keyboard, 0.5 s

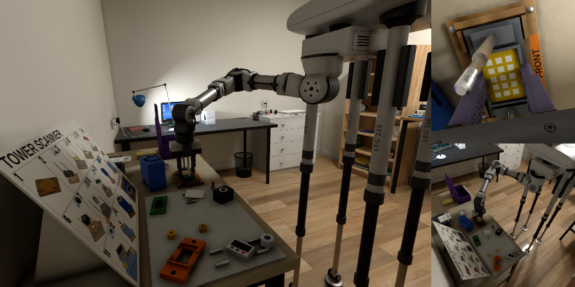R -121 304 789, -3 100 8, 94 0 33, 39. Base. Camera 1160, -1 24 97, 100 3 0

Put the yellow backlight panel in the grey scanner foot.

> z13
